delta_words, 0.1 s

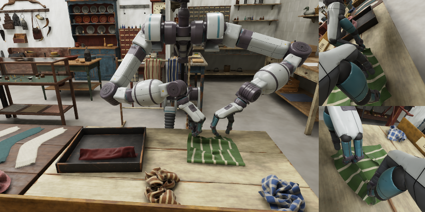R 182 534 997, 4 99 17, 63 10 -77, 0, tips 19 49 154, 26 61 154, 5 61 155. L 330 550 1026, -2 100 -2, 98 2 19, 45, tips 21 -25 153, 30 -90 155, 6 -91 155. Base. Camera 1402, -1 36 93, 100 2 0

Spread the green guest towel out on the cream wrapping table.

R open 1t505527489i503483493m501492495 L left 1 down 8 away 4 cw 2 open 1t500501500i500500500m500500500 B500500500
